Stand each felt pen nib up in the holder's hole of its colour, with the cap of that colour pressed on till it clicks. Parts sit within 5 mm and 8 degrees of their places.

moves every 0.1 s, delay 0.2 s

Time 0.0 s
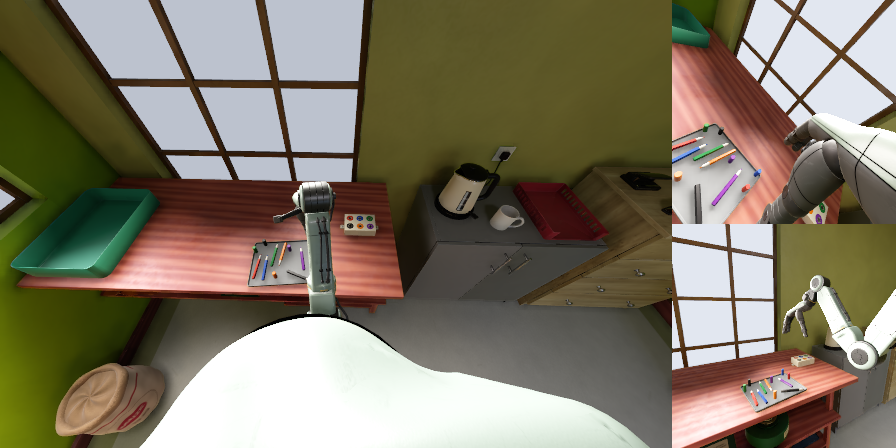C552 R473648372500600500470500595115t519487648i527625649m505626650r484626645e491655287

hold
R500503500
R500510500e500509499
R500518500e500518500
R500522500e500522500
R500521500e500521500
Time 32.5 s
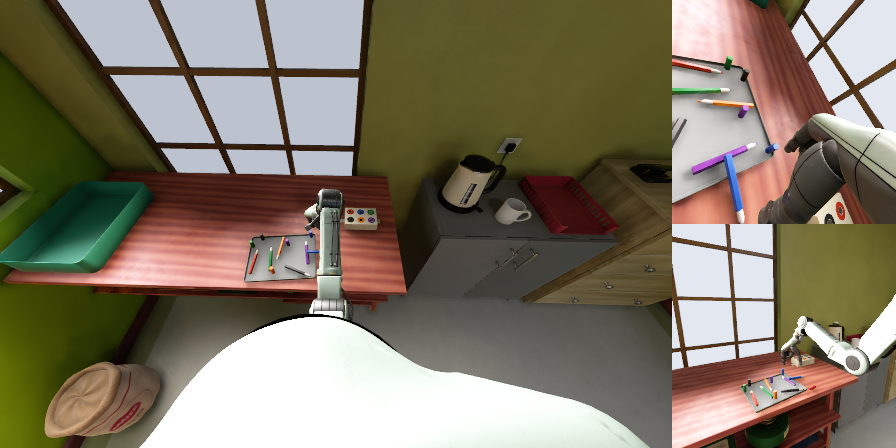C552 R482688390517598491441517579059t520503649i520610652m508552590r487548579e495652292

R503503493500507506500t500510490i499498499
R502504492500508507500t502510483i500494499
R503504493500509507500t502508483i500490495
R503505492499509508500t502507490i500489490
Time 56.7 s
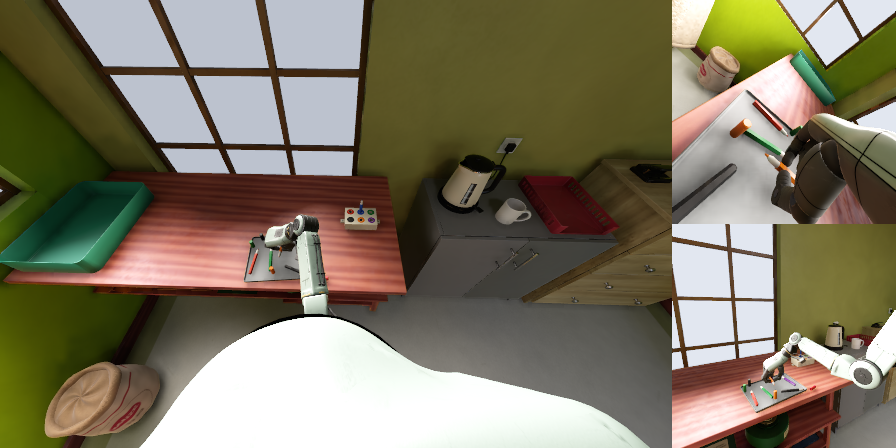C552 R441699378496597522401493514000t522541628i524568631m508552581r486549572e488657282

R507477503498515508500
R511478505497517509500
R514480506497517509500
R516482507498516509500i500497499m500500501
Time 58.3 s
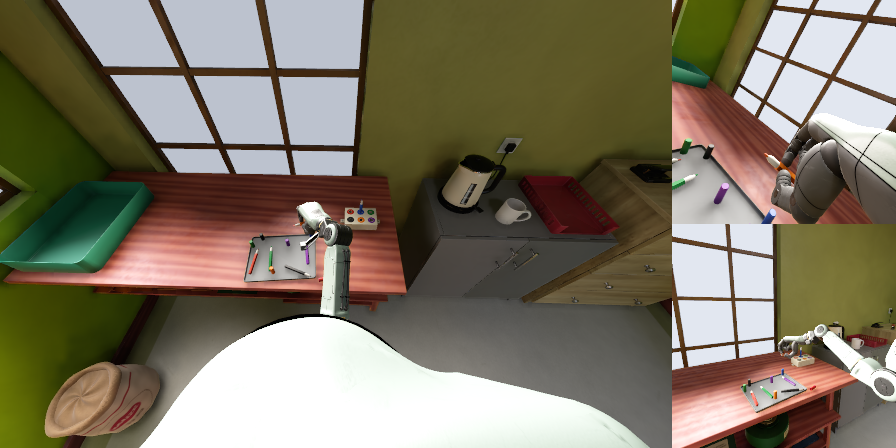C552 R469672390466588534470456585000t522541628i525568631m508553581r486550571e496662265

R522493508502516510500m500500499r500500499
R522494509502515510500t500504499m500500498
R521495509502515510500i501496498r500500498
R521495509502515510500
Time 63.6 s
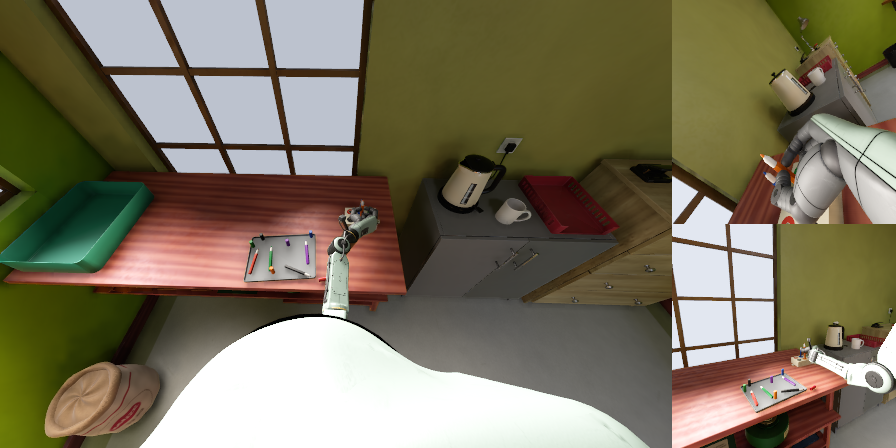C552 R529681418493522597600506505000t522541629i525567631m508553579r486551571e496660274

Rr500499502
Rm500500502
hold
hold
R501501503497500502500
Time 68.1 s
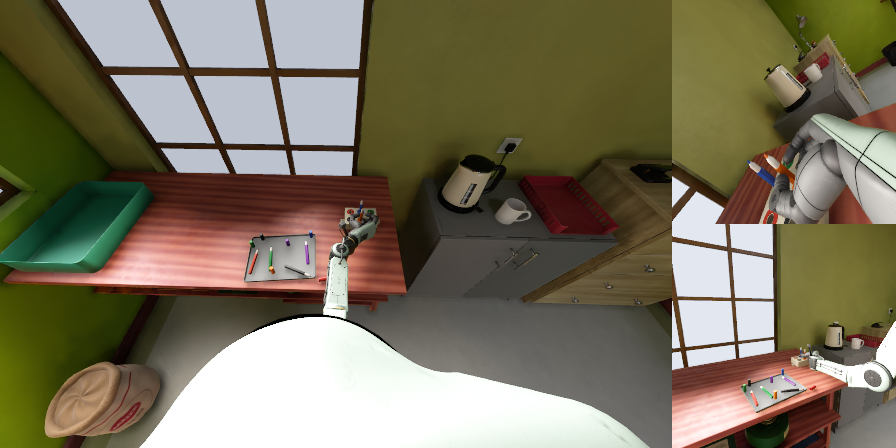C552 R529691417493522597600505505010t522536629i524577631m508552588r486548579e496660275

Rr500500501
hold
hold
hold
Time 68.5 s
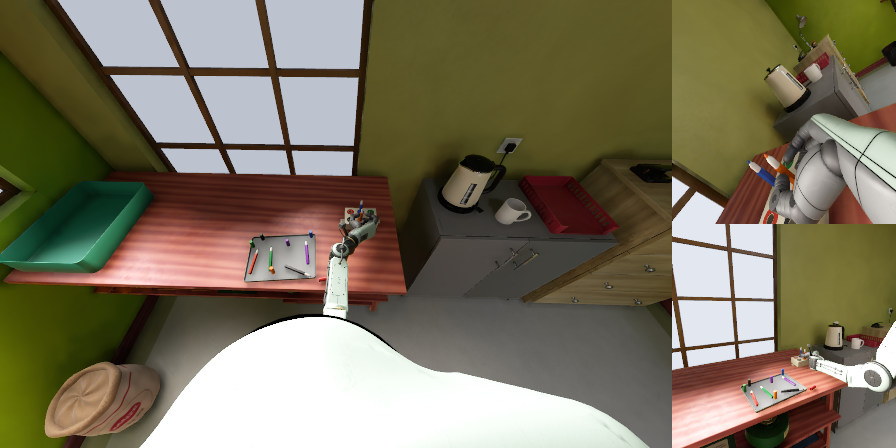C552 R529691417493522597600505505010t522536629i524577631m508553589r486549580e496660275

hold
hold
R497495490499500500500
R493490480497500500500
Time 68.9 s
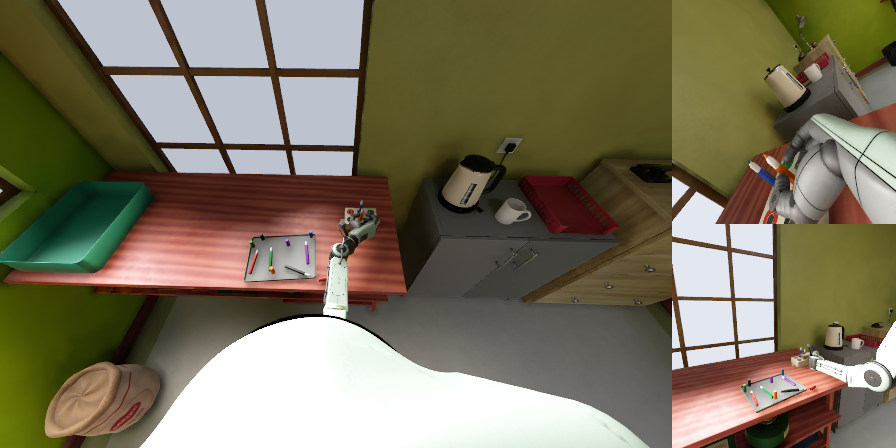C552 R529691417493522597600505505010t522536629i524577631m508553589r486549580e496660275

R481489479493501499500
R468491482488502498500
R458495486484501497500
R453498488482500497500
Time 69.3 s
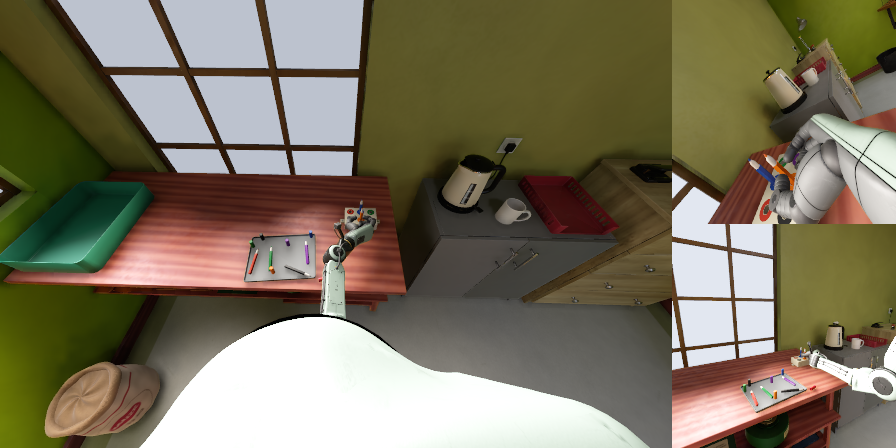C552 R521687408496533594600505503010t522536629i524577631m508553589r486549580e494662267

R451499489481500498500
R451500490480501498500
R450501491480500498500
R450501491481500498500
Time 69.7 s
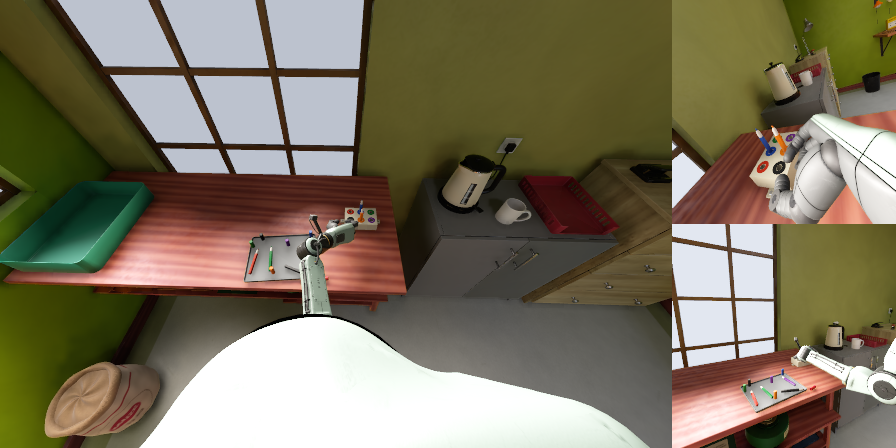C552 R500688402499558582600502501010t522536629i524577631m508553589r486549580e489661269

R451502490481500498500
R452503488480499498500
R453504487480499498500
R453504487480499498500
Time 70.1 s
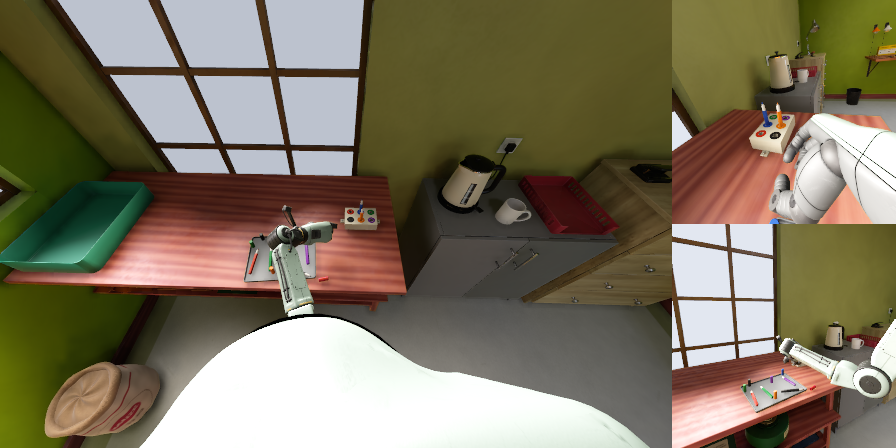C552 R476690395501581559600498501010t522536629i524577631m508553589r486549580e480658278

R453505486480499498500
R453506485480499499500
R454507484481498499500
R455507483480498498500
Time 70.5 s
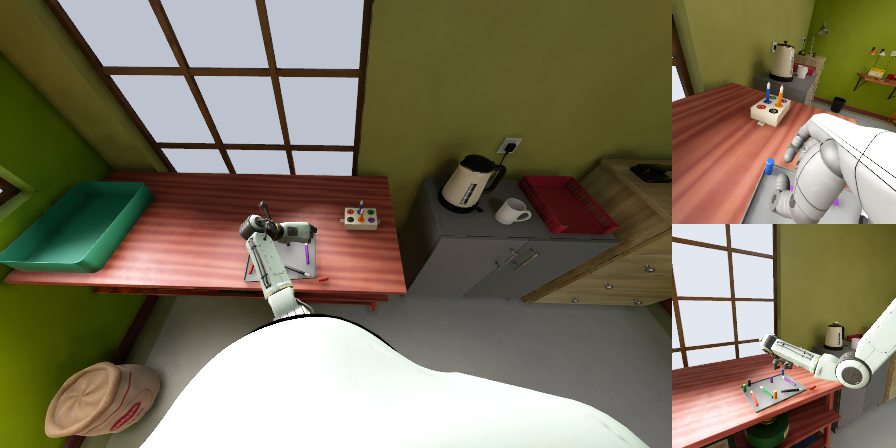C552 R458693389502593536600497503010t522536629i524577631m508553589r486549580e469651288

R458508483481498498500
R460509484482498499500
R464511485484498499500
R471511488487499499500
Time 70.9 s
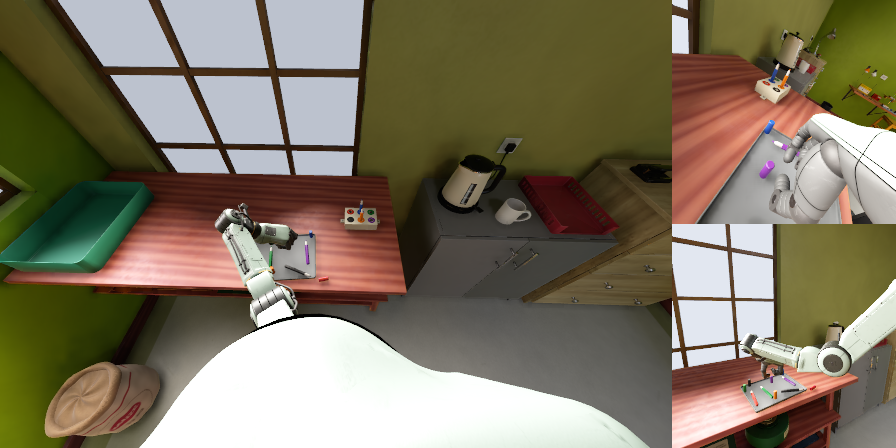C552 R438698379505600506600495508010t522536629i524577631m508553589r486549580e457641298

R480510491490499499500
R488508495493499500500
R495506498496499501500
R499503500
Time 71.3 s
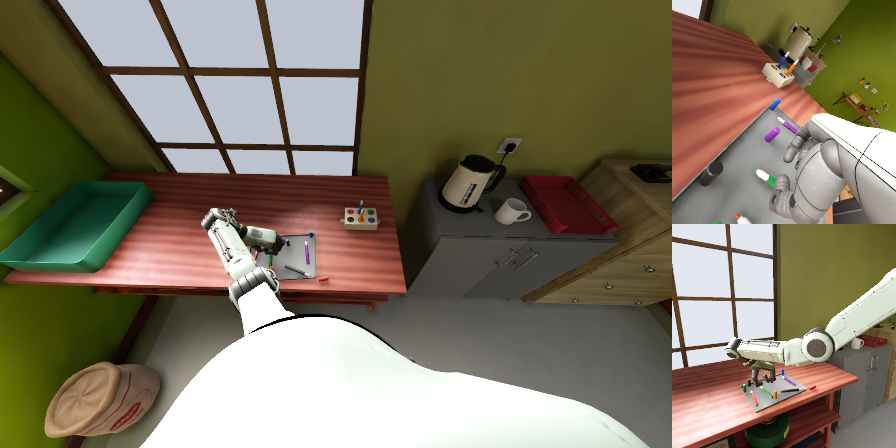C552 R430702375506600493599495510010t522536629i524577631m508553589r486549580e448631304

R500501500499500500500
R500500500
hold
hold
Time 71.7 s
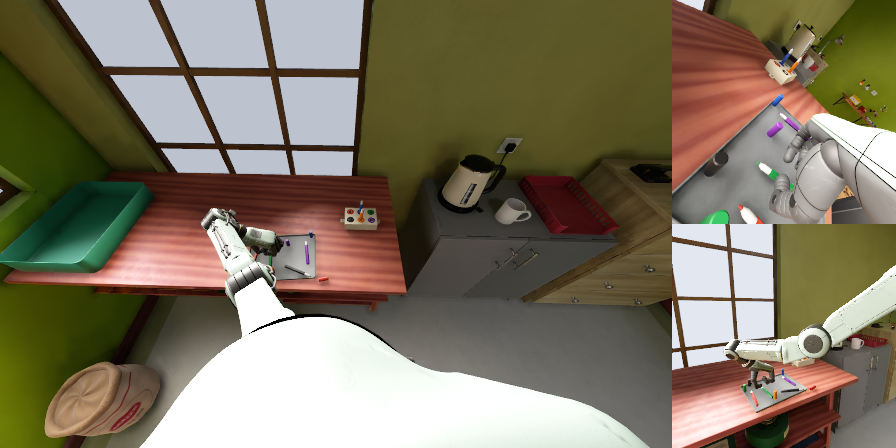C552 R430703375506599491599495510010t522536629i524577631m508553589r486549580e447629306

hold
R501507500
R501514500501500501500
R501515500
R500512500
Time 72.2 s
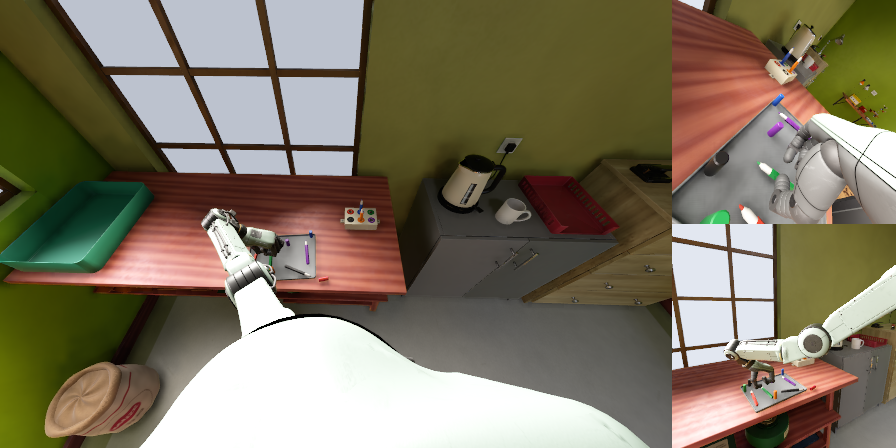C552 R430705375506599492599495510010t522536629i524577631m508553589r486549580e447629306

R500508500
R500505500
hold
hold
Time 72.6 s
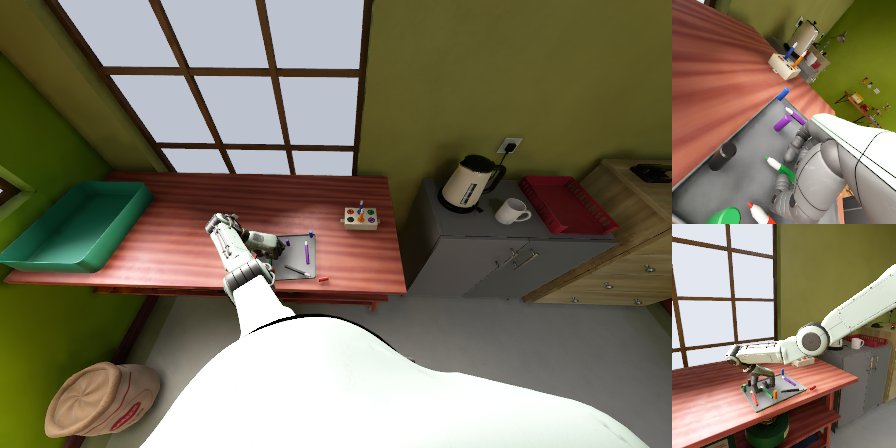C552 R430710375505600492599496510010t522536628i524577630m508553589r486549580e446627307

Rt501501500i500499500
Rt500505500i500496500
hold
Ri500496501
Ri500496501
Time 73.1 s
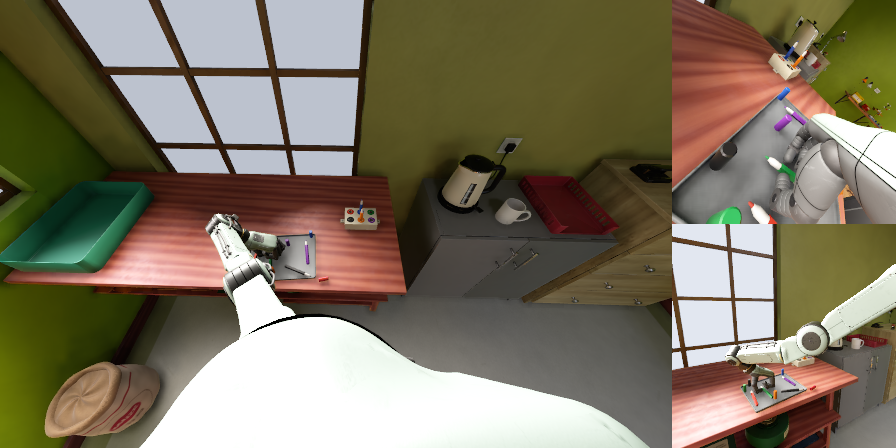C552 R430710375505600493599496510004t522540628i524573630m508553589r486549580e446627307

Ri500496501
R500503499t500501500i500496500
Rt500499500i500500501
Rt501501499i500499499m500500499r500500499
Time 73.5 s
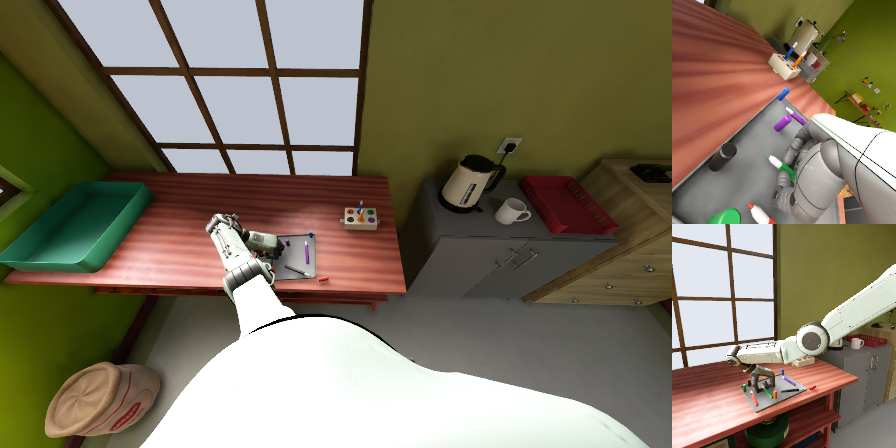C552 R430710375505600493599496510002t522541628i524570630m508553589r486549580e446627307

R500503499499500500500t501502499i501498499m500499496r500500496
hold
Rt500503500i500497500m500500496r500500496
Rm500500496r500500497
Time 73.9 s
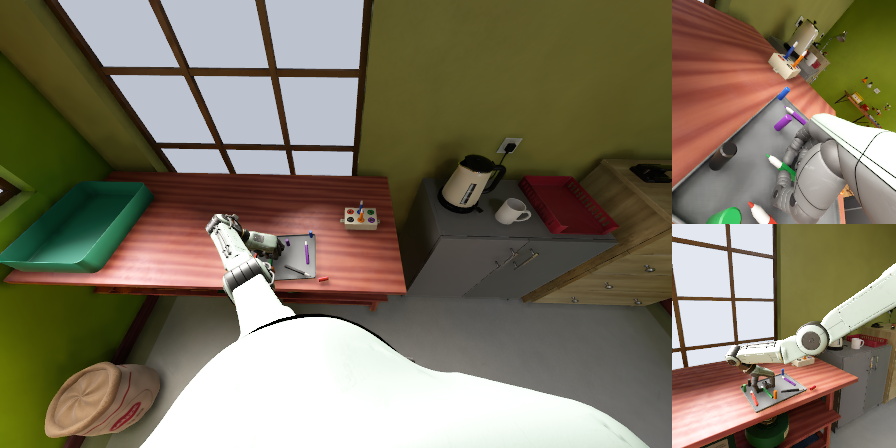C552 R430710375505600492599496510001t522541628i525569629m508552586r486549577e446627307

Rm500500496r500500497
Rm500500496r500501497
R500502499
R500500500t501503499m500501497r500501497
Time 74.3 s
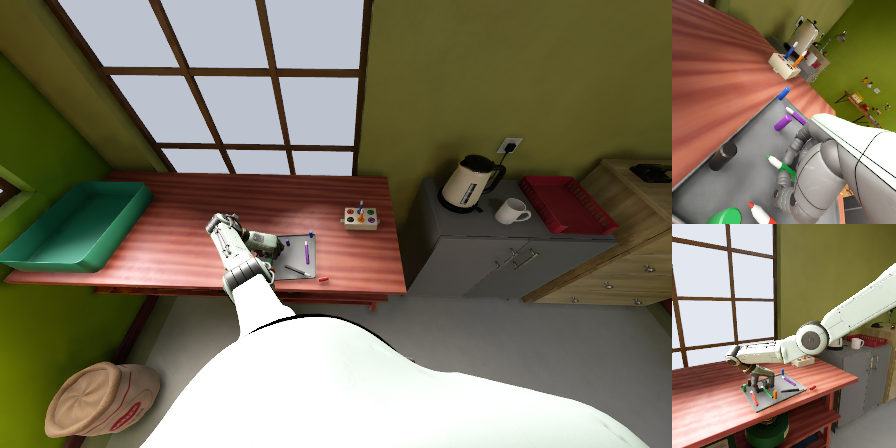C552 R430710375505600492599496510000t522541628i524569630m508552581r486549573e446627307

R500497500
R500493502
R500491503t500503499i500497499m500501499r500501499
R500490504
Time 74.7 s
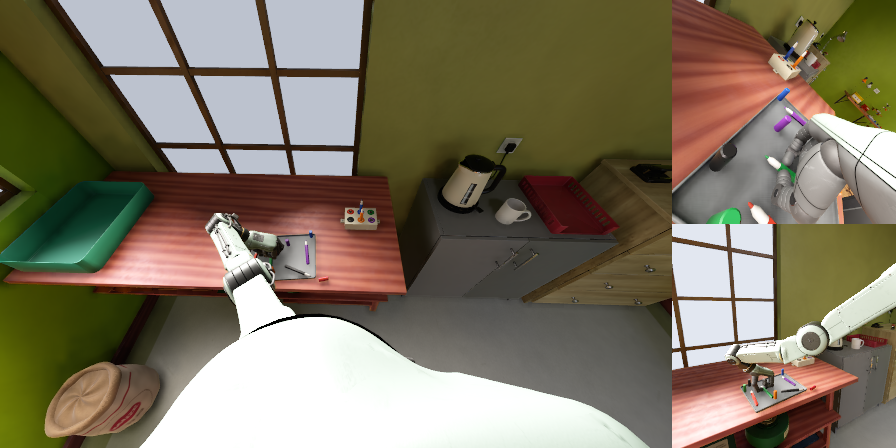C552 R430708375505600492599496510000t522542628i524569630m508553579r486550570e447627307

R500491503
R500494501
R500496500i501496499
hold
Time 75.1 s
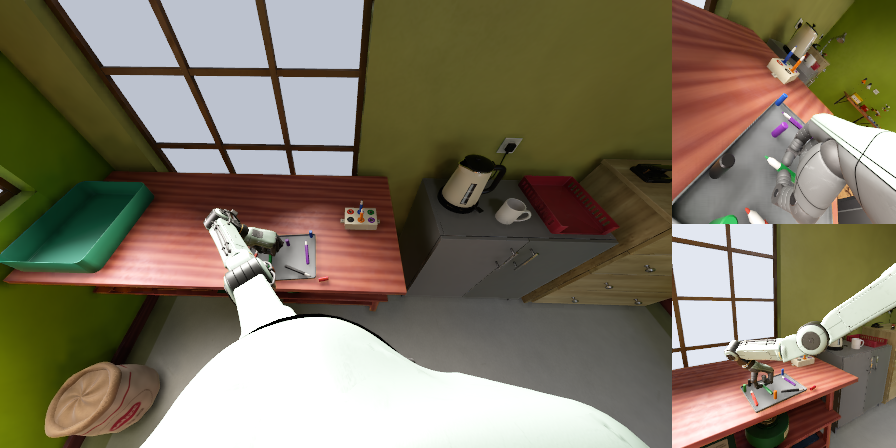C552 R430705376505600492599496510000t522542628i524568630m508554578r486551569e447627307

hold
Rt500504499
hold
R500499500
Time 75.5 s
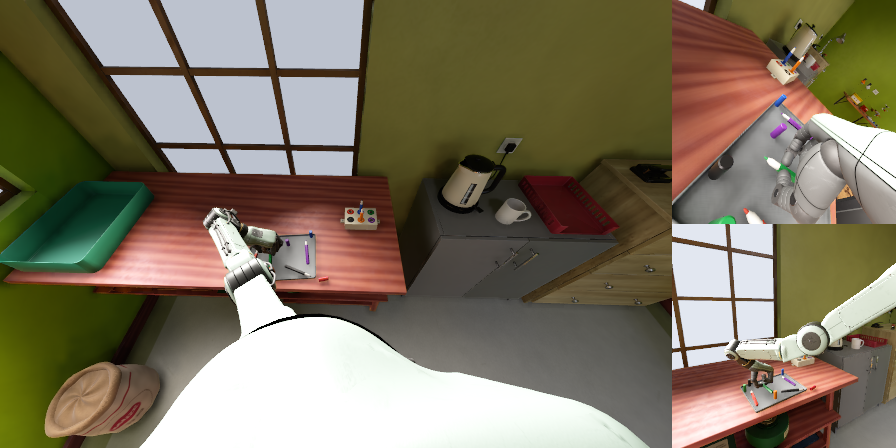C552 R430704376505600492599496510000t522542628i525568631m508554578r486551569e447628307

R500494500
R501489500501500501500
R504484503502499503500
R508481506502497505500
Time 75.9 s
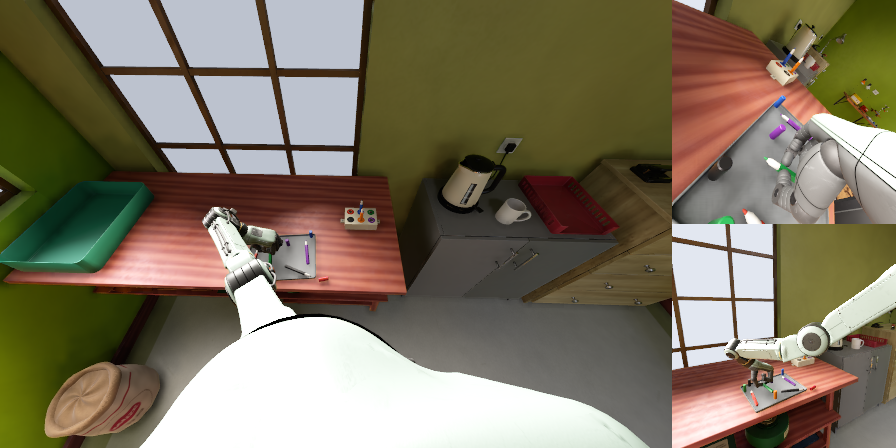C552 R430702376505600493599496510000t522542629i525568631m508554578r486551569e448629306

R513479511503497507500
R520478517504496509500
R525477522505495510500
R529478526507495511500
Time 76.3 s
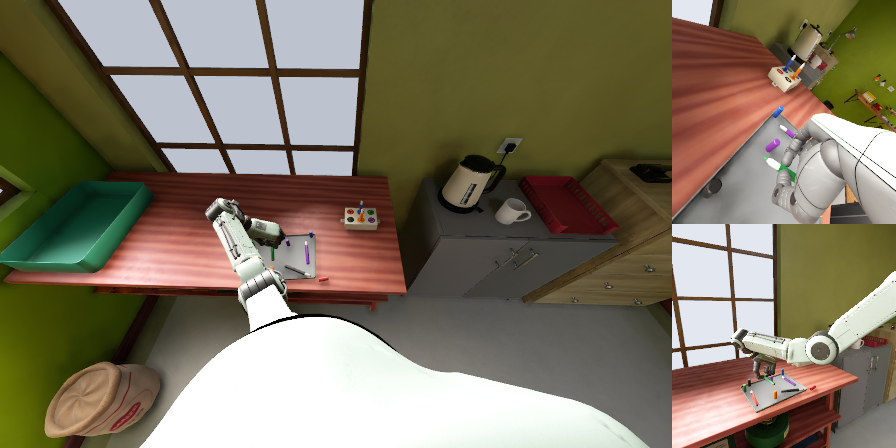C552 R437691383492600498598508516000t522542629i525568631m508554578r486551569e456637302

R532479528508495511500
R533480527509495511500
R534480527509496511500t501504499i500496497
R535481527510496510500
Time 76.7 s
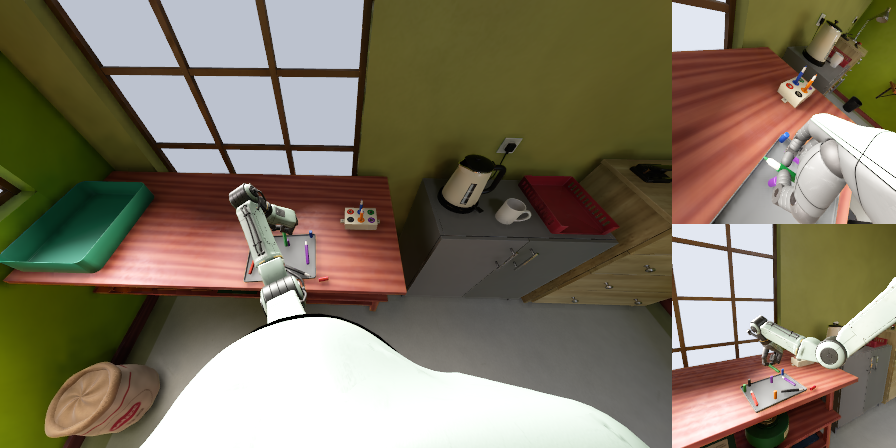C552 R450682395475596509594522526000t522542629i525568631m508554578r486551569e468642302

R536483527510496510500
R537484525511496510500
R537483525512496509500
R538484523512497508500
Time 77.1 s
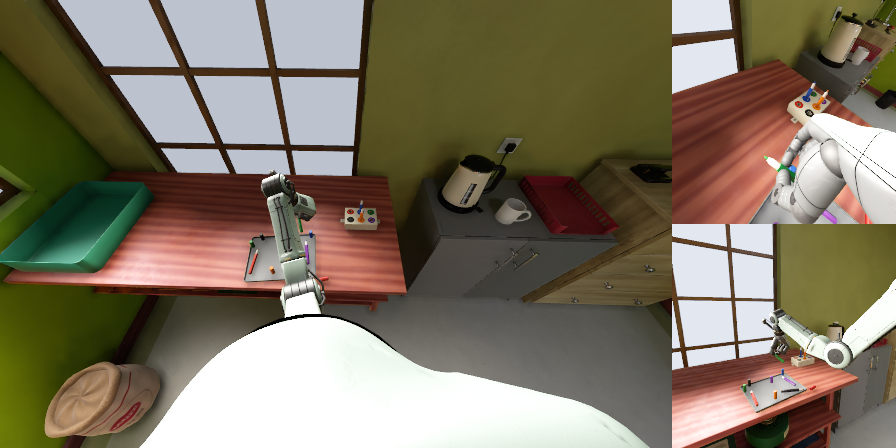C552 R463674406461590520589531534000t522542629i524568631m508554578r486551569e480645302

R539485522512497508500
R540486522513497509500
R542487520513498508500
R543487518513498507500
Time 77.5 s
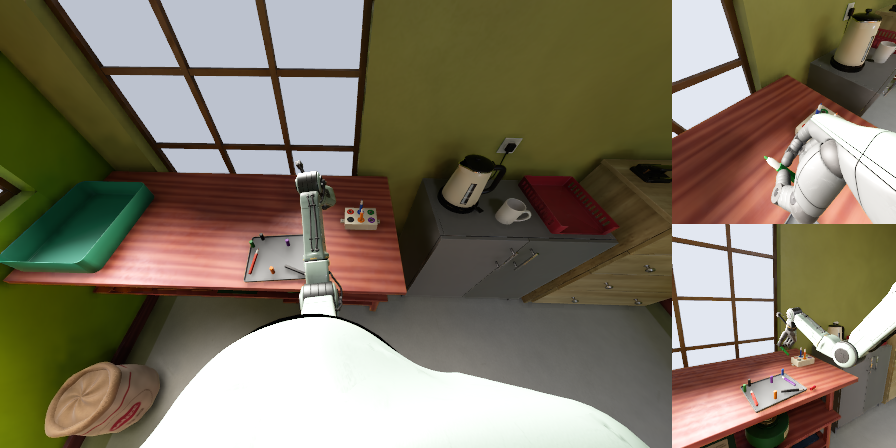C552 R483666418447578534581535546000t522542629i524568631m508554578r486551569e491647302

R543488516513498507500
R543490515514499507500
R545491513514499507500
R546492511514499507500
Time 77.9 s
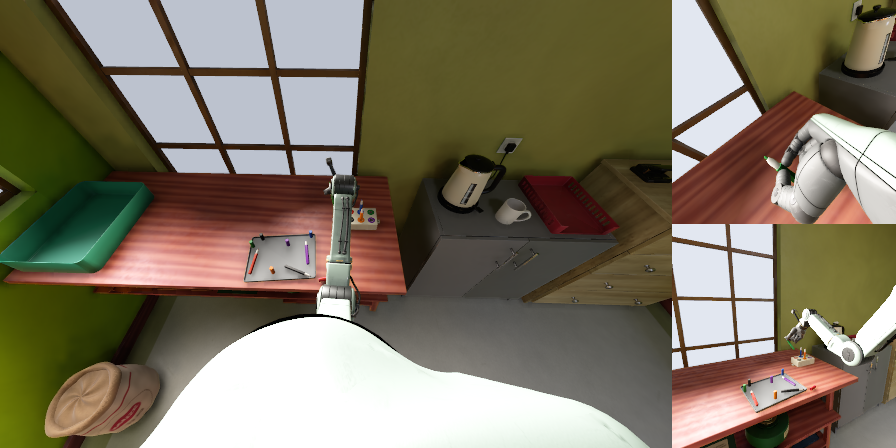C552 R499661425440565545577533555000t522543629i524568631m508554578r486551569e501648300

R547495509514500506500
R547498507514501505500
R547502506514501505500
R545509504515502506500
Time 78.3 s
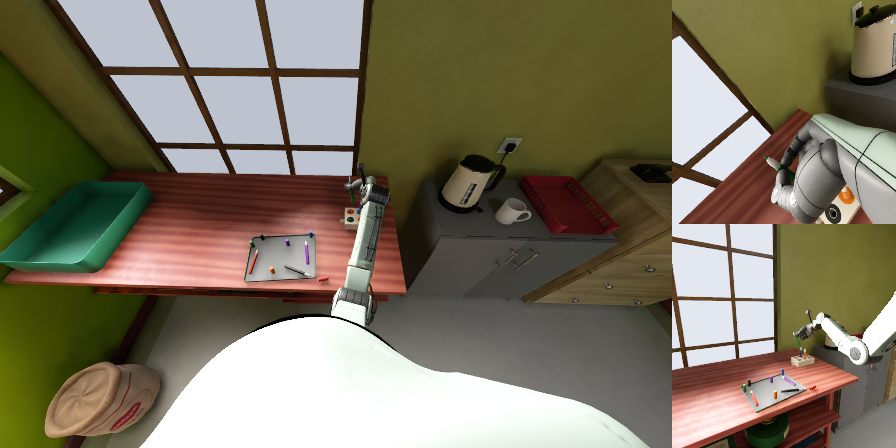C552 R520657430434549557573527562000t522543629i524568631m508554578r486551569e511648297

R542516502514502505500
R530525500512502504500
R517530500511502503500
R509533500509503503500
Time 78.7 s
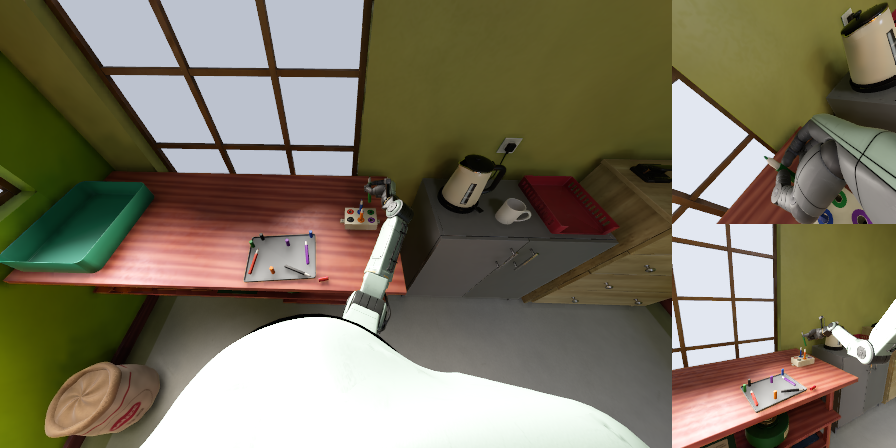C552 R538664431432530567573518566000t522543629i524568631m508554578r486551569e518648294

R504531500505503502500
R501528499503502501500
R499519500
R499511500
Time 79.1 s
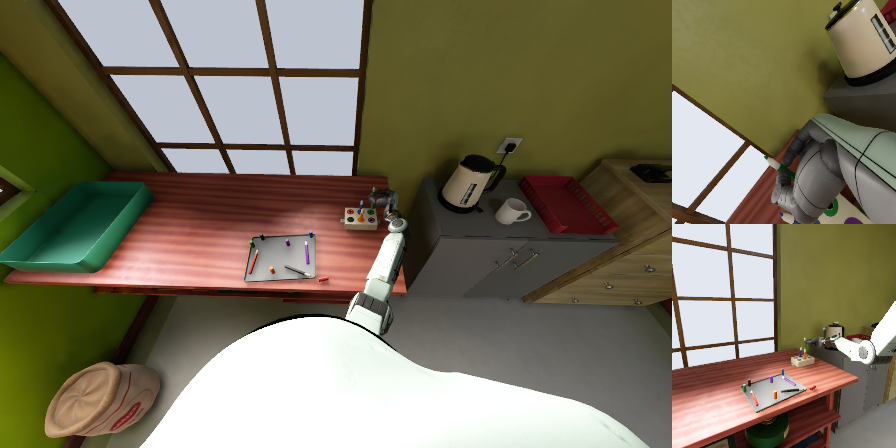C552 R540675431433522571574515565000t522543629i524568631m508554578r486551569e519648293

R499505500
hold
hold
R500500500
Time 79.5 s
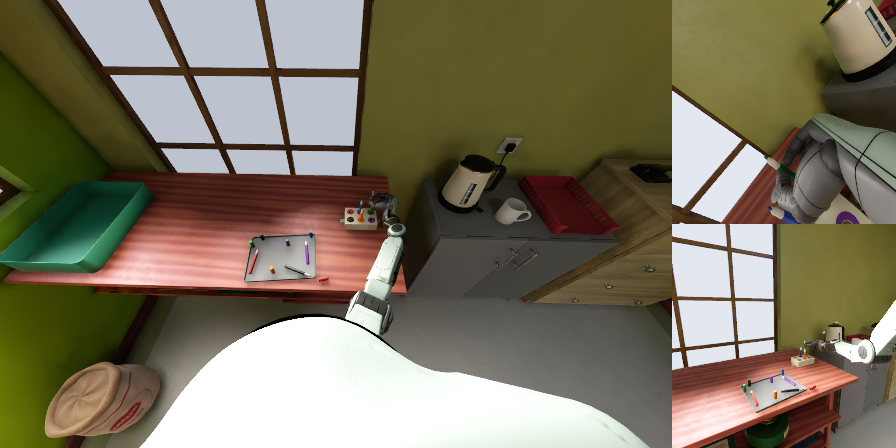C552 R540679431433522571574515565000t522543629i524568631m508554578r486551569e519648294

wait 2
R500502500500499501500
R500504501
R500504501
R500504501
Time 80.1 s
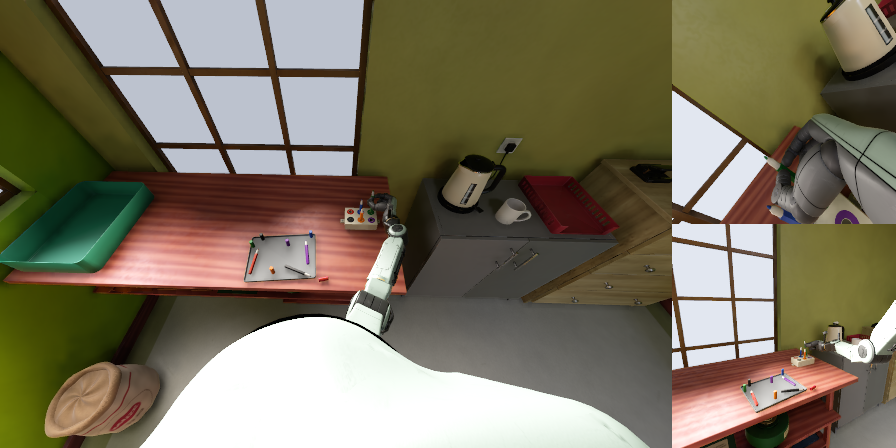C552 R540680432432522570574515566000t522543629i524568631m508554578r486551569e519648295

hold
R499501501501500500500
R499501500503500500500
R500502498505500501500
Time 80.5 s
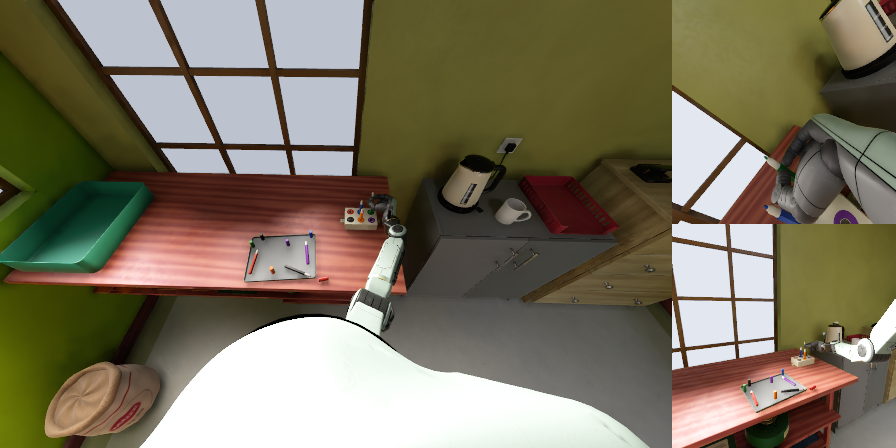C552 R540681432432521571574515566000t522543629i524568631m508554578r486551569e520647296

R500502496506500501500
R501502496506500500500
R501501497
hold
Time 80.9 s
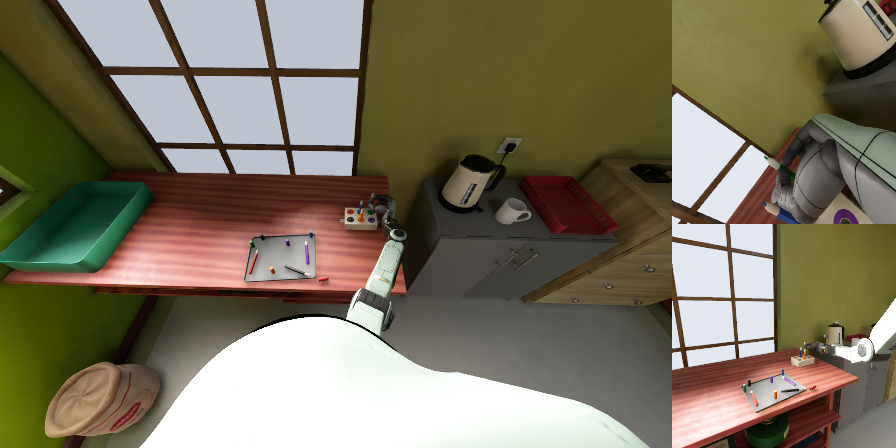C552 R540682431432515572573509567000t522543629i524568631m508554578r486551569e520647295

R500500500500500501500
hold
hold
R499506498501500500500
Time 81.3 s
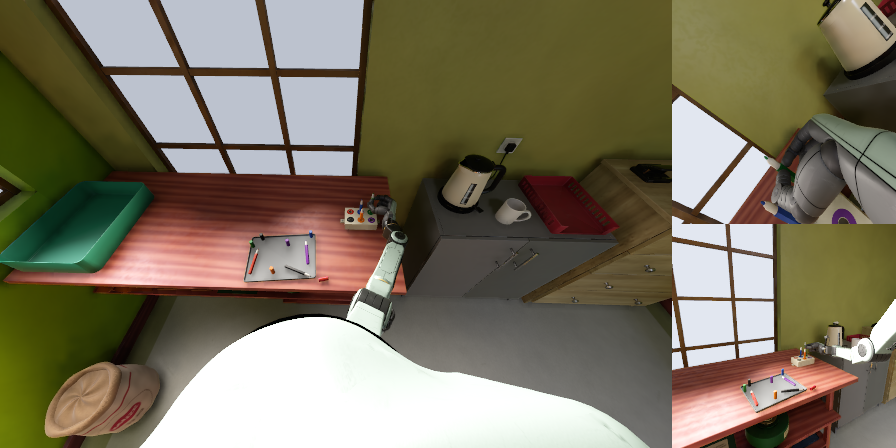C552 R540681431432514572573510567000t522543629i524568631m508554578r486551569e520647296

R500511497503500500500
R500513497503500500500
R501513498502501500500
R501510498502501500500
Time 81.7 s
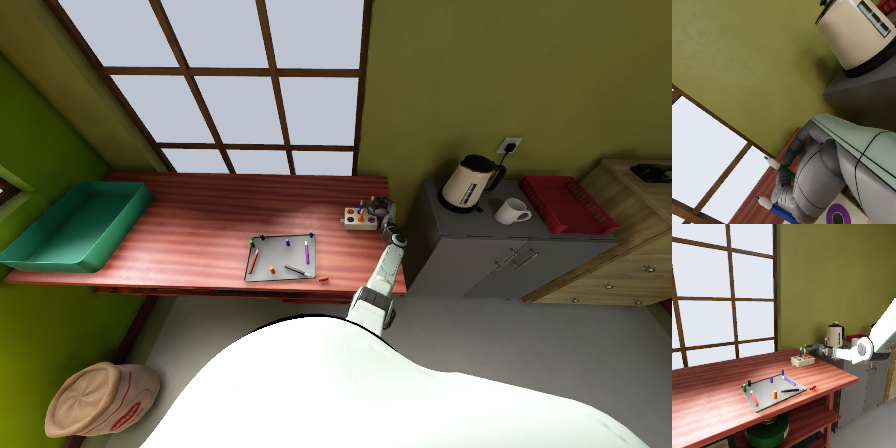C552 R540686429432511573573507567000t522543629i524568631m508554578r486551569e521646297

R500508499t500502499i501496498
R500505500t500501500i500499500
R500502500t500499500i500501500
hold
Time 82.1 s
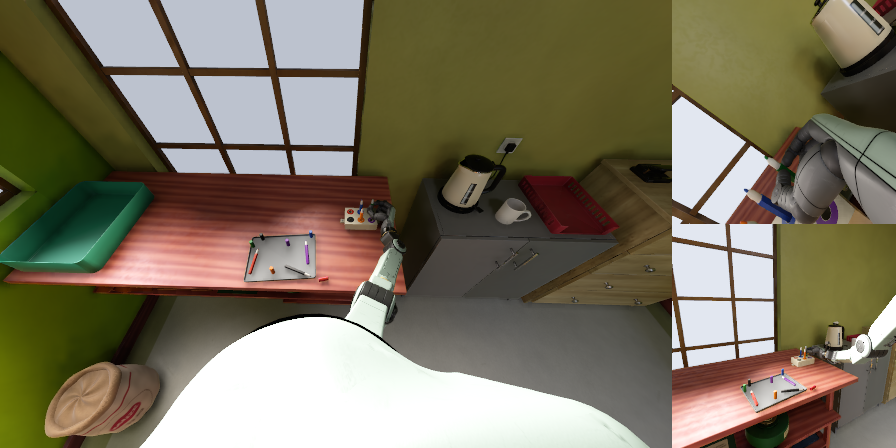C552 R540689429433510573574506567000t522542629i525568631m508554578r486551569e522644299

Rt500499500i500501500
Rt500498500i500502500
Rt500497500i499504500m500499503r500499503
Rt500494500i499507500m500499506r500499506
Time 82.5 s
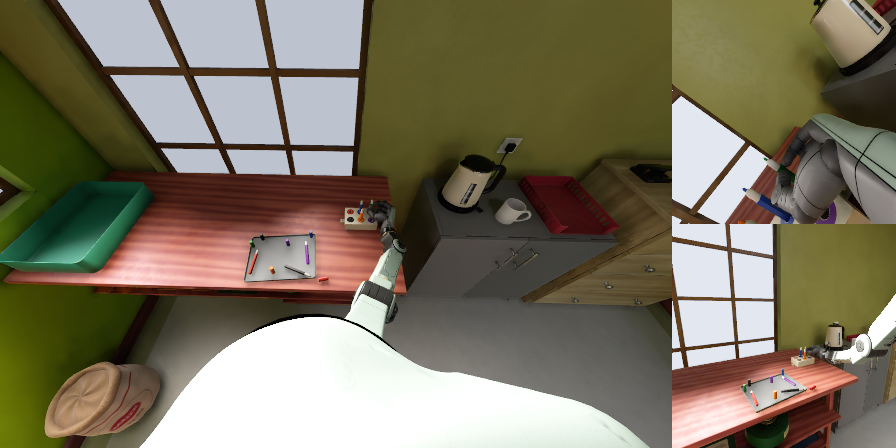C552 R540689429433510573574507567002t522541629i524570631m508554578r486551569e522644299

R500500500m500500507r500499507
Rt500497500m499500507r500499506
Rm499500506r500499504
Rr500499503
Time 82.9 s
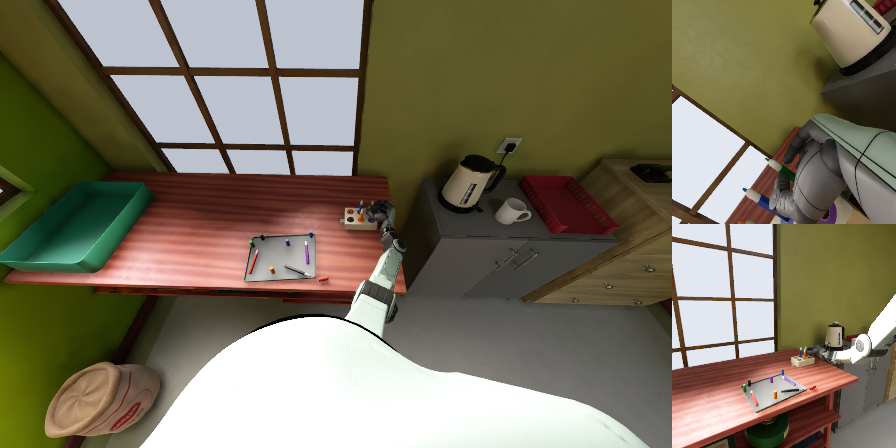C552 R540689429433510573574507567010t522536629i523577631m508553586r486549577e523643300

hold
Ri500500499m500500501
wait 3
R507495492499499500500
R513489484498498499500
